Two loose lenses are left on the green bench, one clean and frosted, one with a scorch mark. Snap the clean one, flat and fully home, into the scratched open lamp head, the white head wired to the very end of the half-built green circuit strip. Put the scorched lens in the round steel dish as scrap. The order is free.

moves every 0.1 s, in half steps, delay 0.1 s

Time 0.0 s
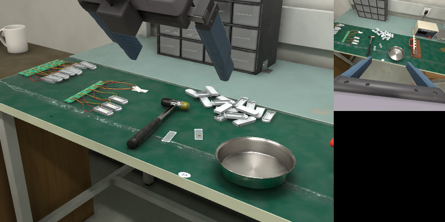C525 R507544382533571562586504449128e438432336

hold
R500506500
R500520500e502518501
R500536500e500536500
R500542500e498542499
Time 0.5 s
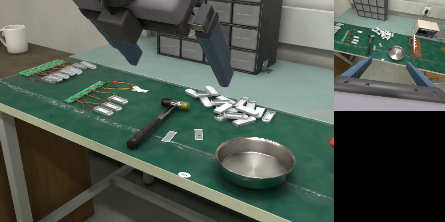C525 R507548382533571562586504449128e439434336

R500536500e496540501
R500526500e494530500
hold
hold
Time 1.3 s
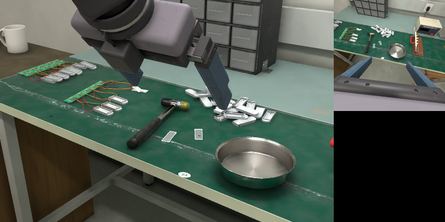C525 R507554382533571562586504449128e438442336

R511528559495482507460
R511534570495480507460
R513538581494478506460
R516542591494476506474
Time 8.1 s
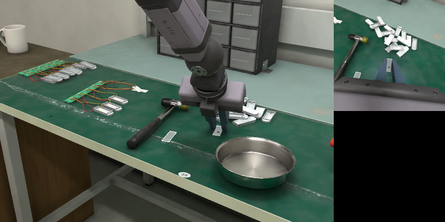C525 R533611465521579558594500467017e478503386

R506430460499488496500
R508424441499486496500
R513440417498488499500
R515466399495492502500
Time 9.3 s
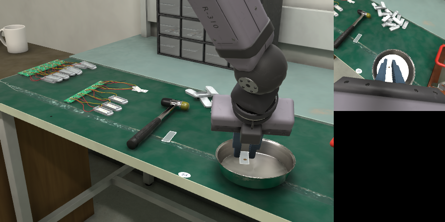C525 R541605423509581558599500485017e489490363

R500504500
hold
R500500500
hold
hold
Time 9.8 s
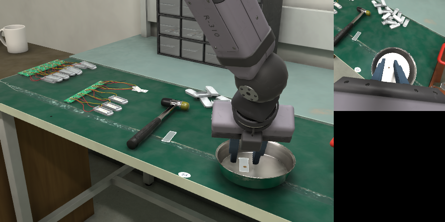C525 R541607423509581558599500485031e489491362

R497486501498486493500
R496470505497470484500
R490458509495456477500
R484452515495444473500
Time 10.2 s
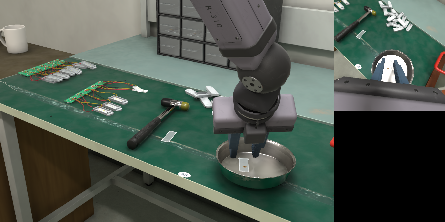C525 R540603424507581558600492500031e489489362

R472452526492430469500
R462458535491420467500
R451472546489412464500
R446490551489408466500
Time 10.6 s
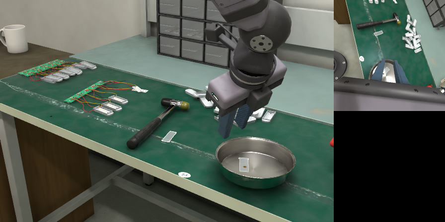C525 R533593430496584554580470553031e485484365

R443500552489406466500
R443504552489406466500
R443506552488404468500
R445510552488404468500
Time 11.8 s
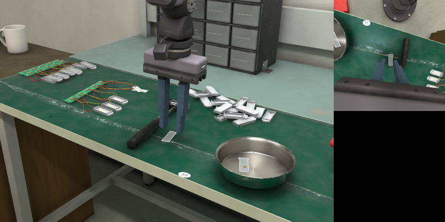C525 R504608456497600502411497546031e467506396

R497512503497486497500
hold
hold
R500500500
hold
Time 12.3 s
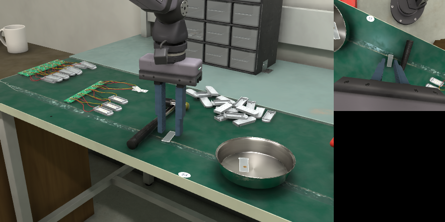C525 R504611457500600500407500537031e465511398

R498506499
R495510496500502500500
R495510496
R500506500
R500506500
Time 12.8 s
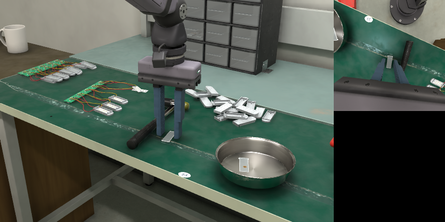C525 R503612456500600500408500538031e465510398

R500506500
hold
R500502500
R500502500500500500482
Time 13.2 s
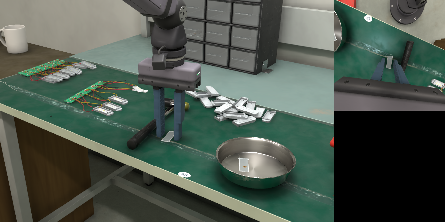C525 R503613456500600500408500538031e465511398

hold
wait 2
R500500500
R500492500
R500482500
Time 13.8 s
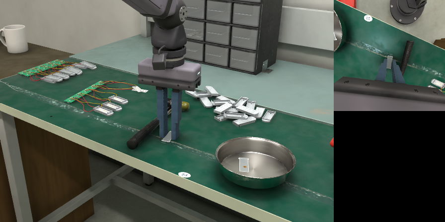C525 R503613456500600500408500538017e465511398

R500472500
R500470500
R500482500
R500494500
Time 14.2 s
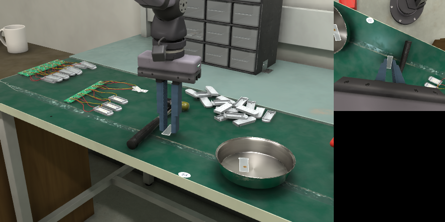C525 R503608456500600500408500538017e465507397

hold
hold
R494492506501512498500
R485484512501526498500
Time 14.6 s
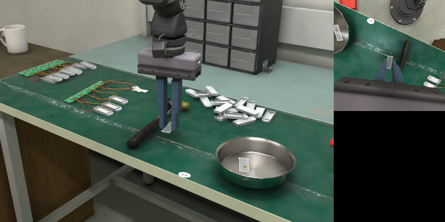C525 R503607456500600500408500539017e465506397

R477476517501536496500
R472474520501542496500
R465470528503550497500
R459472532506556496500
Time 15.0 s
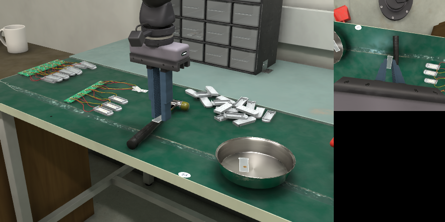C525 R498602460503600501423501564017e462502398

R455476535506560496500
R453482536508562496500
R450490537509560499500
R450494539509560499500
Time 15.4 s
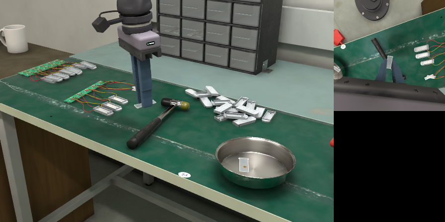C525 R487597468507600504459499591017e455497401

R449500541511562500500
R450506539513562500500
R450510539513562500500
R450512537512560502500
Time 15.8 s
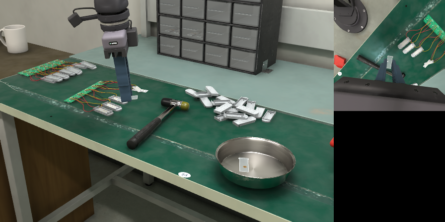C525 R476597477509599509505491599017e448497404

R454518534511558504500
R459520532511554504500
R467520526511546504500
R475518523510538502500
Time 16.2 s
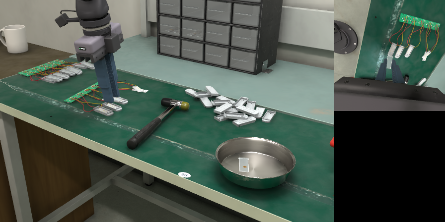C525 R466601484511599512546484587017e442502406

R481516517508528503500
R485512512506520502500
R494506506504512501500
hold
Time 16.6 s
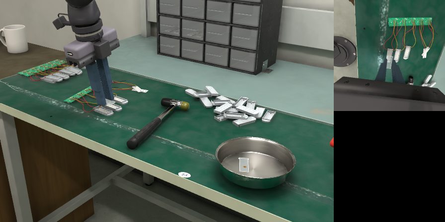C525 R462604487512598515562481576017e440505408

R500500500
hold
R499502502
R493512508
R486522514
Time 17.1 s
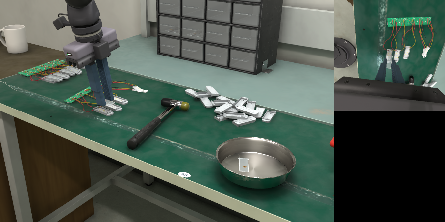C525 R462605488512598515563481575017e440506408

R486524514
R490518511
R495512507
R498506506
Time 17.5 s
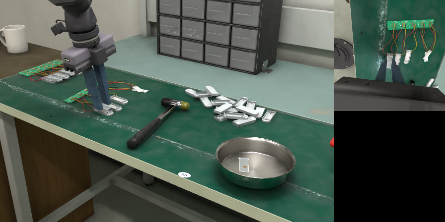C525 R460609490512598515563481575017e438514409

hold
hold
hold
hold
R499502497
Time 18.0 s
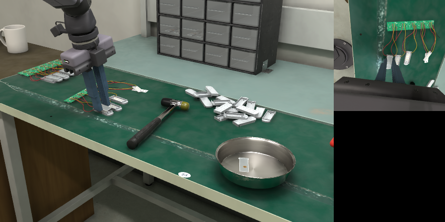C525 R459610491512598515563481575017e438516409

R499506497
R500506500
R500506500
R500506500
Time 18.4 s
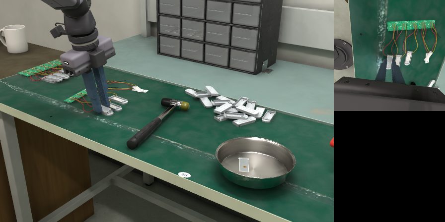C525 R459611491512598515563481575017e438516409

R500500500
hold
hold
hold
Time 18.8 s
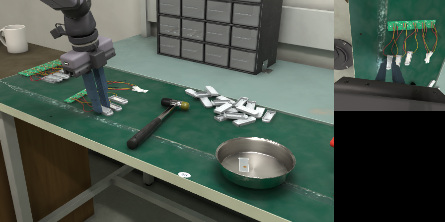C525 R459611491512598515563481575017e438517409

hold
hold
hold
R500500500500500500510
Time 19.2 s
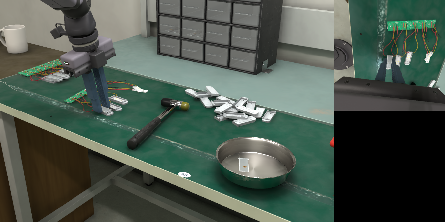C525 R459611491512598515563481575017e438517409

R500500500500500500507
hold
R500498500
R500496500
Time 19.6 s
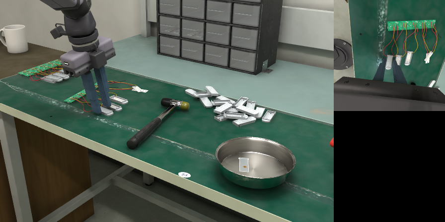C525 R459611491512598515563481575024e438517409

R499496502
R500496500
hold
hold
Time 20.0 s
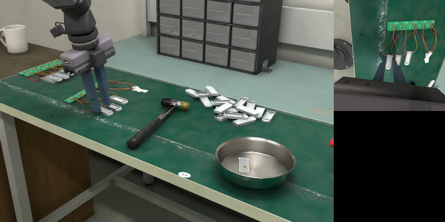C525 R459610491512598515563481575024e438516409

R500500500498500499476
hold
R500500500500500500500
hold
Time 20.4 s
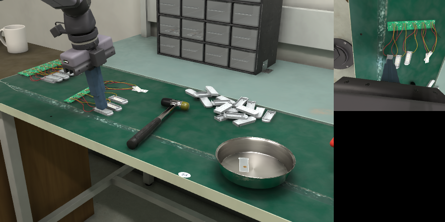C525 R459610491512598514563481575000e438517409

hold
R501502503503500499500
R502504505506500496500
R501506503
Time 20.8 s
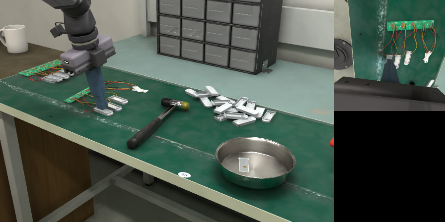C525 R460610491513598516563479575000e438516409

R501506503
R502508501
R502508501
R501514498
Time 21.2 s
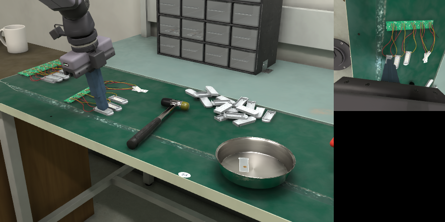C525 R460611492514597517562478575000e438515409

R501520496
R500528494
R499538491
R500544489
